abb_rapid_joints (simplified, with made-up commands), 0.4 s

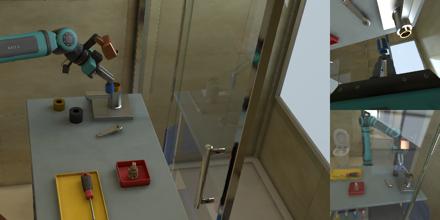R joints -40 -12 110 -33 43 46, 583 333 1050, 73 13 -67, -18 98 -1, 9. Base. Camera 644 -1308 2104, 7 81 -58, 99 -2 11
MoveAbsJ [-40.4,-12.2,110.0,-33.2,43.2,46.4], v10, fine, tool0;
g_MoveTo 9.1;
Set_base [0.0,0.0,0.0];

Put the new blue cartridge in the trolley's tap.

MoveAbsJ [-46.0,-5.0,104.7,-38.2,45.1,54.7], v300, fine, tool0;
g_MoveTo 0.1;
Set_base [-0.2,-0.1,0.0];
